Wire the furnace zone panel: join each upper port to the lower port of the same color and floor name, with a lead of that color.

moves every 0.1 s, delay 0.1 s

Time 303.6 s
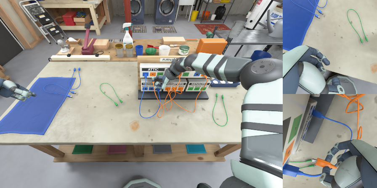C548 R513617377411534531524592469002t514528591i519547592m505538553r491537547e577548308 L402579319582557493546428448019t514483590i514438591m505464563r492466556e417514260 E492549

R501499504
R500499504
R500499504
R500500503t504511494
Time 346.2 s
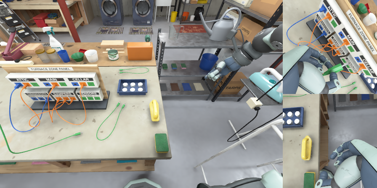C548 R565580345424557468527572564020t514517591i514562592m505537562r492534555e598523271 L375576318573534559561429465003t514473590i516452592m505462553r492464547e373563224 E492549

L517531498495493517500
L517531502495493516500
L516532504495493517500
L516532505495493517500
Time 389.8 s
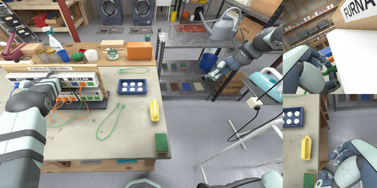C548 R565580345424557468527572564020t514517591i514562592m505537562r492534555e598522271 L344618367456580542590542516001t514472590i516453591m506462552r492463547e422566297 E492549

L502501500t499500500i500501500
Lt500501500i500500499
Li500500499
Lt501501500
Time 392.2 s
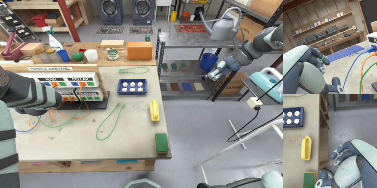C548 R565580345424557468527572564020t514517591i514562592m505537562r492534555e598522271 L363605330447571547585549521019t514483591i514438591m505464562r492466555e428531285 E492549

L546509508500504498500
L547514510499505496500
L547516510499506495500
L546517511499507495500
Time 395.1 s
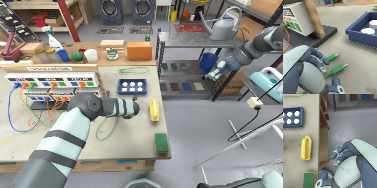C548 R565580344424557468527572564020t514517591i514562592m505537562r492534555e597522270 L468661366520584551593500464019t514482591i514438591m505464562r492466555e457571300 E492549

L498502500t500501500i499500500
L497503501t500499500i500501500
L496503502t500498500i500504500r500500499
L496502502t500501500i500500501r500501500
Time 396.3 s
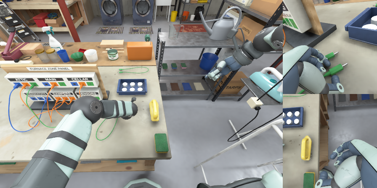C548 R565580344424557468527572564020t514517591i514562592m505537562r492534555e597522270 L465666368520584551593500464014t514479590i514442592m505464562r492466556e457576300 E492549

L500504498
L499503498
hold
hold
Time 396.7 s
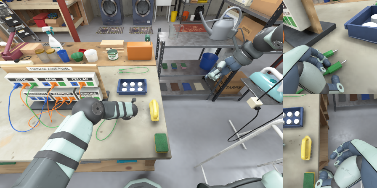C548 R565580344424557468527572564020t514517591i514562592m505537562r492534555e597522270 L466667368520584551593500464014t514479590i514442592m505464562r492466556e457577300 E492549

Lt500498500i500502500
Lt500496500i501505500
Lt500496500
Lt500496500i501505500
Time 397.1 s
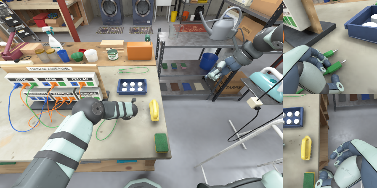C548 R565580345424557468527572564020t514517591i514562592m505537562r492534555e597522270 L466667368520584551593500464010t515477590i515445592m505464562r492466556e457577300 E492549

L499501499i500505500
Li500505500
Lt499498500i500505500
Lt499497500i500505500
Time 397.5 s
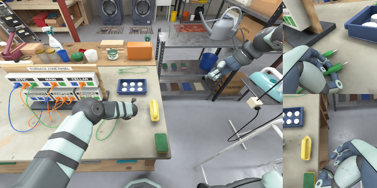C548 R565580345424557468527572564020t514517591i514562592m505537562r492534555e597522270 L465667368520584551593500464005t515474590i515450592m505464562r492466556e457577300 E492549

Lt499500500i500501500
Lt500496498i501505497m500500499r500500498
Lt501491496i502509495m501500497
Lt501490496i502510495r500500497
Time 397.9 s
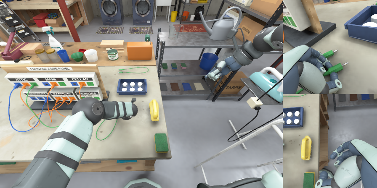C548 R565580345424557468527572564020t514517591i514562592m505537562r492534555e597522270 L465667368520584551593500464003t515474590i515452591m505464561r492466555e457577300 E492549

Lm500500497
Lm500500497r500500498
Li501509495r500500498
Lm500500497r500500498
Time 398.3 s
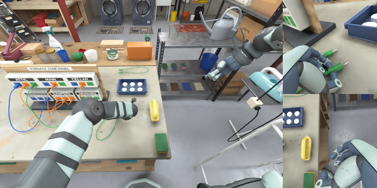C548 R565580345424557468527572564020t514517591i514562592m505537562r492534555e597522270 L466668368520584551593500464002t515473590i516453591m505464557r492466552e457577300 E492549

hold
Lm500500498r500500498
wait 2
L499500498m500499499r500499498
L499498498
L499495499
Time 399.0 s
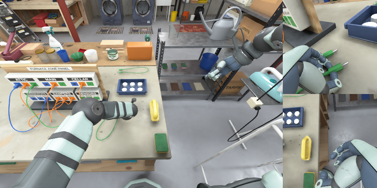C548 R565580345424557468527572564020t514517591i514562592m505537562r492534555e597522270 L466668368520584551593500464002t515473590i516453591m506463554r492466549e457577300 E492549

L499493499t500493498i501507497m500499499r500499499
L499493498t500496498i501504498
L499493498
L499493499t500496498
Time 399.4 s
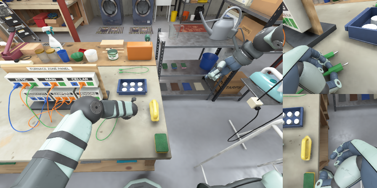C548 R565580344424557468527572564020t514517591i514562592m505537562r492534555e597522270 L466666368520584550593500464003t515473590i515453592m505462553r492464547e457575300 E492549

L499494499m500500501
L499494499
L499493499
L499493499
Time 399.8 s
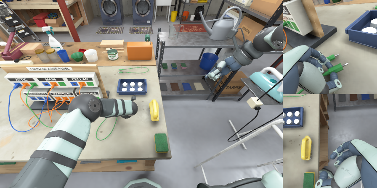C548 R565580344424557468527572564020t514517591i514562592m505537562r492534555e597522270 L466663368520584551593500464003t515473590i516453592m505462553r492464547e456573300 E492549

L499494499
L499495498
L499496498
hold
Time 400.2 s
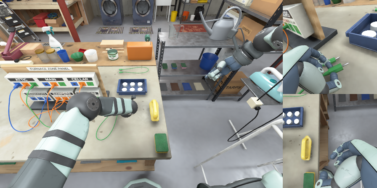C548 R565580344424557468527572564020t514517591i514562592m505537562r492534555e597522270 L466661368520584551593500464003t515473590i516453592m505462553r492464547e456571300 E492549

hold
hold
hold
L499493499
L499486499500499499500
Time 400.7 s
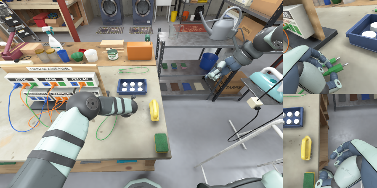C548 R565580344424557468527572564020t514517591i514562592m505537562r492534555e597522270 L466660368520584550593500464003t515473590i516453592m505462553r492464547e456571300 E492549

L498476499500499498500
L497466499500498497500
L496457500499497494500
L495452501499495491500
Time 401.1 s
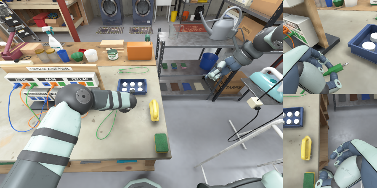C548 R565580344424557468527572564020t514517591i514562592m505537562r492534555e597522270 L465648368522583551594496466003t515473590i516453592m505462553r492464547e453562300 E492549

L495450501499494488500
L494450501499494487500
L494449502500494486500
L494450502500495486500t501495499
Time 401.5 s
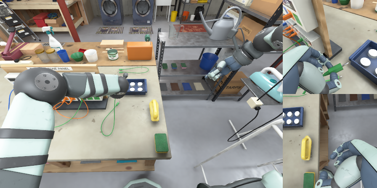C548 R565580344424557468527572564020t514517591i514562592m505537562r492534555e597522270 L464626369532579553594478474003t515473590i516453592m505462553r492464547e443546296 E492549

L494450501500496485500
L494450501501497485500
L494450502501498485500
L494451502502499485500
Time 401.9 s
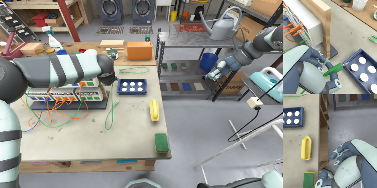C548 R565580344424557468527572564020t514517591i514562592m505537562r492534555e597522270 L462603370546569556588458479003t515473591i516453592m505462553r492464547e431535288 E492549

L493451502503500485500
L494451502503501485500
L494450502504501485500
L494451502504502485500
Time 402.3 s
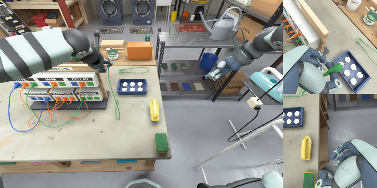C548 R565580344424557468527572564020t514517591i514562592m505537562r492534555e598522270 L460581372561554558576440476003t515473591i516453592m505462553r492464547e421529281 E492549

L494451502505503485500
L494451502506504485500
L494452502506505486500
L494451502507505486500
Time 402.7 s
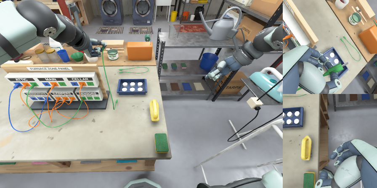C548 R565580345424557468527572564020t514517591i514562592m505537562r492534555e598522270 L458559373574534558560427467003t515473591i516453592m505462553r492464547e414527275 E492549

L495451502508505486500
L495452502509506487500
L495451502510507488500
L495452502510507488500
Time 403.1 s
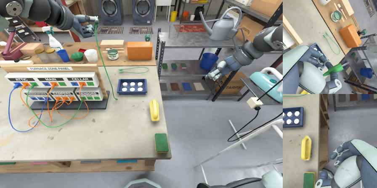C548 R565580345424557468527572564020t514517591i514562592m505537562r492534555e598522270 L456536375583511554541422453003t515473591i516453592m505462553r492464547e409527271 E492549

L495458500509507489500
L494464496508505491500
L493474491505503493500t502495498
L493482487503501495500t502494497i501506497
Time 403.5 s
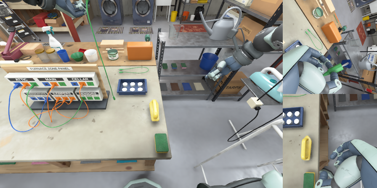C548 R565580345424557468527572564020t514517591i514562592m505537562r492534555e598522270 L454518374588492547525424440003t515473591i516453592m505462553r492464547e408527270 E492549

L492491483502499498500t502495498i501505498m500500499
L491497479501497499500
L489499476500496500500e482504486
L488500474499496500500i500505497
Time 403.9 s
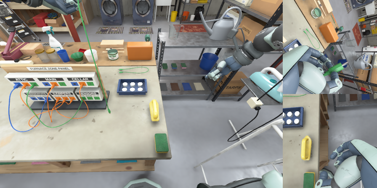C548 R565580344424557468527572564020t514517591i514562592m505537562r492534555e598522270 L451515367586488549524424439003t516473590i516452592m505462553r492464547e402528265 E492549

L488501473499497500500m500500501
L488500472500496500500
L489499472500496500500
L489498472500496500500
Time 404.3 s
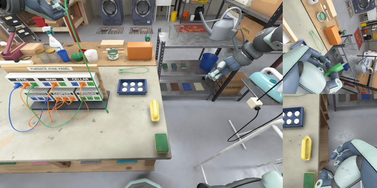C548 R565580345424557468527572564020t514517591i514562592m505537562r492534555e598522270 L446515355583488554527424441003t516473590i515453592m505462553r492464547e394530256 E492549

L489499473500496501500
L489500473500497501500
L490500476500497500500
L491499479500497500500
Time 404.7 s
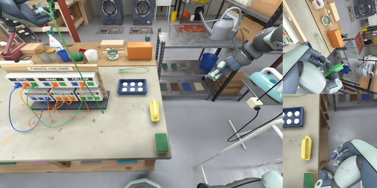C548 R565580345424557468527572564020t514517591i514562592m505537562r492534555e598522271 L441515344580488559531424443003t516473590i515453592m505462553r492464547e388532247 E492549

L493499482500497500500
L494499485500498501500
L496499489500499501500
L497500492500499500500
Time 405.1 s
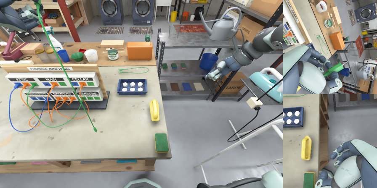C548 R565580345424557468527572564020t514517591i514562592m505537562r492534555e598522271 L438515337578489562534424444003t516473590i515453592m505462553r492464547e385534242 E492549

hold
L500499497
L500499498t500496498
hold
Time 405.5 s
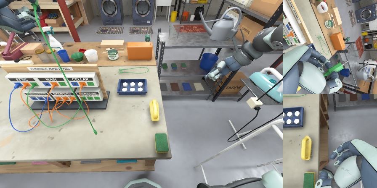C548 R565580345424557468527572564020t514517591i514562592m505537562r492534555e598522271 L437515336578489562534424444003t516473590i515453592m505462553r492464547e384535240 E492549

hold
hold
hold
hold
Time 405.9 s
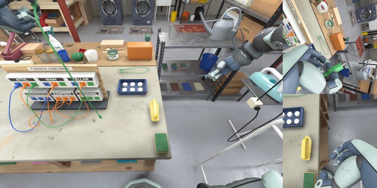C548 R565580345424557468527572564020t514517591i514562592m505537562r492534555e598522271 L437515336578489562534424444003t516474590i515453592m505462553r492464547e384535240 E492549

hold
hold
hold
hold
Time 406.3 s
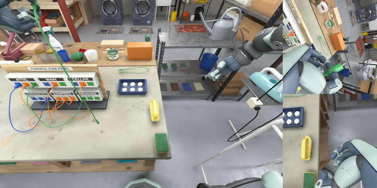C548 R565580345424557468527572564020t514517591i514562592m505537562r492534555e598522271 L437515336578489562534424444003t516474590i515453592m505462553r492464547e384535240 E492549

hold
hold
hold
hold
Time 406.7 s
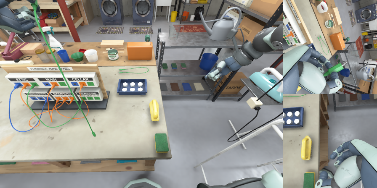C548 R565580345424557468527572564020t514517591i514562592m505537562r492534555e598522271 L437515336578489562534424444003t516474590i515453592m505462553r492464547e384535240 E492549

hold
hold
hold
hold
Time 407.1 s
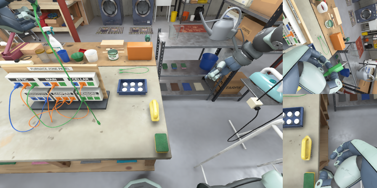C548 R565580345424557468527572564020t514517591i514562592m505537562r492534555e598522271 L437515336578489562534424444003t516474590i515453592m505462553r492464547e384535240 E492549

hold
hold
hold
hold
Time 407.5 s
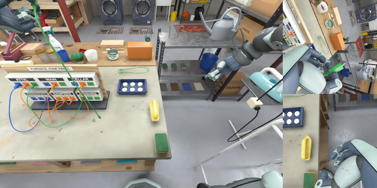C548 R565580345424557468527572564020t514517591i514562592m505537562r492534555e598522271 L437515336578489562534424444003t516474590i515453592m505462553r492464547e384535240 E492549

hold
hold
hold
Lt499496499
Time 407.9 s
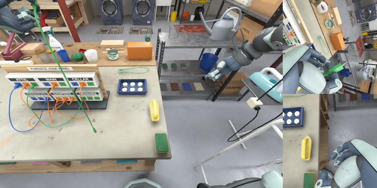C548 R565580345424557468527572564020t514517591i514562592m505537562r492534555e598522271 L437515336578489562534424444003t516474590i515453592m505462553r492464547e384535240 E492549

hold
hold
hold
hold
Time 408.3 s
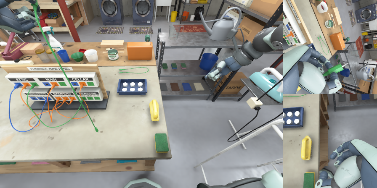C548 R565580345424557468527572564020t514517591i514562592m505537562r492534555e598522271 L437515336578489562534424444003t514474590i515453592m505462553r492464547e384535240 E492549

hold
hold
B498495492
B494485475
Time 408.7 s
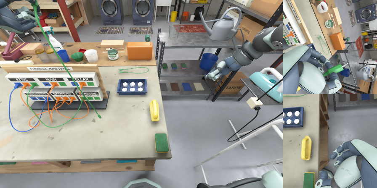C548 R565580345424557468527572564020t514517591i514562592m505537562r492534555e598522271 L437515336578489562534424444003t514474590i515453592m505462553r492464547e384535240 E492549

B489474458
B486467448
B486466446
B488471454
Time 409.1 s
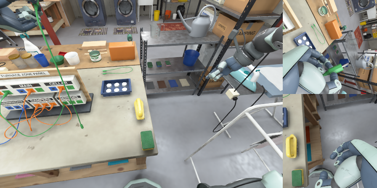C548 R566580344424557468527572564020t514517591i514562592m505537562r492534555e596522272 L438515336578489562534424444003t514474590i515453592m505462553r492464547e383534238 E492549

B493482470
hold
hold
hold
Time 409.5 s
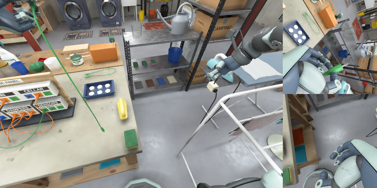C548 R563580345424557468527572564020t514517591i514562592m505537562r492534555e595522271 L436515336577489562534425444003t514474590i515453592m505462553r492464547e381535241 E492549

hold
hold
hold
hold
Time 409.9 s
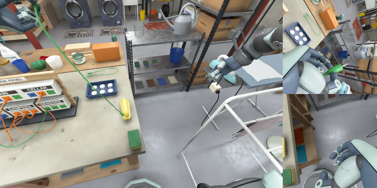C548 R566580345424557468527572564020t514517591i514562592m505537562r492534555e598522270 L438515336578489562534424444003t514474590i515453592m505462553r492464547e385535240 E492549

Lt502495498
hold
hold
hold
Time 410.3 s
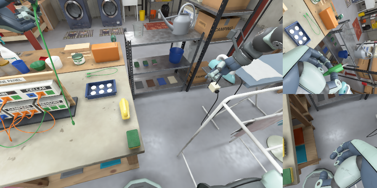C548 R565580345424557468527572564020t514517591i514562592m505537562r492534555e598522271 L437515336578489562534424444003t515474590i515453592m505462553r492464547e385535240 E492549

hold
L503498497
hold
hold
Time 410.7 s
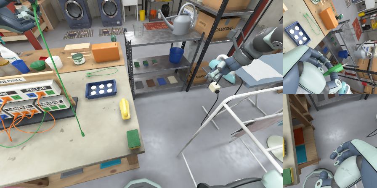C548 R565580345424557468527572564020t514517591i514562592m505537562r492534555e598522271 L437515336578489562534424444003t515474590i515453592m505462553r492464547e384535240 E492549

hold
hold
hold
hold
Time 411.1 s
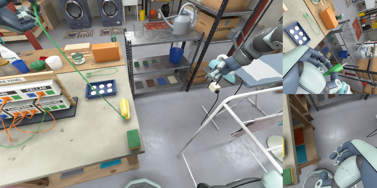C548 R565580345424557468527572564020t514517591i514562592m505537562r492534555e598522271 L437515336578489562534424444003t515474590i515453592m505462553r492464547e385535240 E492549

hold
hold
hold
hold
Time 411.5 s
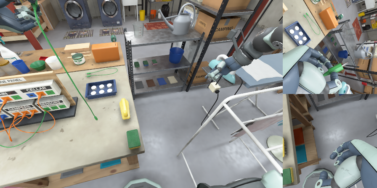C548 R565580345424557468527572564020t514517591i514562592m505537562r492534555e598522271 L437515336578489562534424444003t515474590i515453592m505462553r492464547e384535240 E492549

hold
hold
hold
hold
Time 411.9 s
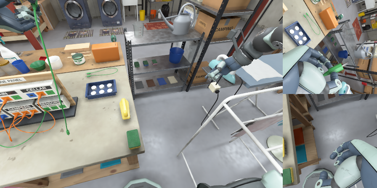C548 R565580345424557468527572564020t514517591i514562592m505537562r492534555e598522271 L437515336578489562534424444003t515474590i515453592m505462553r492464547e384535240 E492549

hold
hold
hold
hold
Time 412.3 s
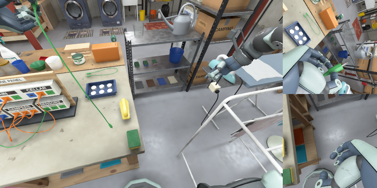C548 R565580345424557468527572564020t514517591i514562592m505537562r492534555e598522271 L437515336578489562534424444003t515474590i515453592m505462553r492464547e384535240 E492549

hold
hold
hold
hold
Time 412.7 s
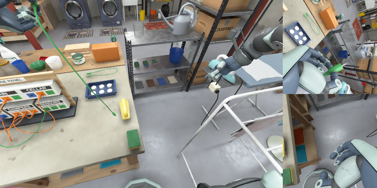C548 R565580345424557468527572564020t514517591i514562592m505537562r492534555e598522271 L437515336578489562534424444003t515474590i515453592m505462553r492464547e384535240 E492549

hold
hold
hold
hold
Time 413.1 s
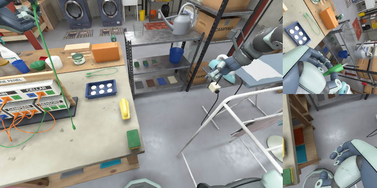C548 R565580345424557468527572564020t514517591i514562592m505537562r492534555e598522271 L437515336578489562534424444003t515474590i515453592m505462553r492464547e384535240 E492549

L501503498
L501507498501500500500
L501512498
L502516498502500500500
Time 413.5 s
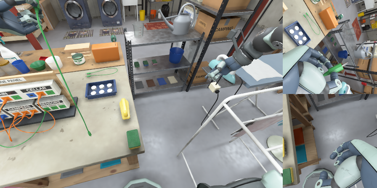C548 R565580345424557468527572564020t514517591i514562592m505537562r492534555e598522271 L438517336578488562534425443003t515474590i515453592m505462553r492464547e384536240 E492549

L502518498
L501519498501500500500
L501517498501500500500
L501515498
